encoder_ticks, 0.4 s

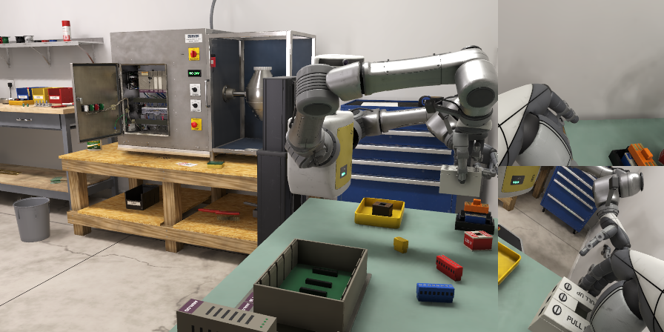R joints -47 129 56 79 157 -90 -78, 515 -456 966, 0 0 -100, 0 100 0, 49, tips 13 19 134, 26 84 136, 7 84 135, -11 47 60. L joints 98 25 -67 97 -128 57 -55, 553 -268 919, 0 -79 -62, -100 -1 0, 68, tips 9 7 134, 16 -109 135, 7 -47 80, -11 -43 71. Torso joints 461. Base. Camera 536 -1584 1218, -44 87 -22, 89 45 -1
1518,3516,2684,2944,3829,1027,1158,49,13,19,134,26,84,136,7,84,135,-11,47,60,3168,2334,1288,3152,589,2699,1421,68,9,7,134,16,-109,135,7,-47,80,-11,-43,71,461,0,0,2048

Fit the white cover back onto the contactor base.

1478,3593,2696,2924,3863,1086,1161,34,19,69,114,23,55,128,6,57,126,-11,47,60,3168,2344,1290,3161,593,2701,1420,68,9,7,134,16,-109,135,7,-47,81,-11,-43,71,461,0,0,2048
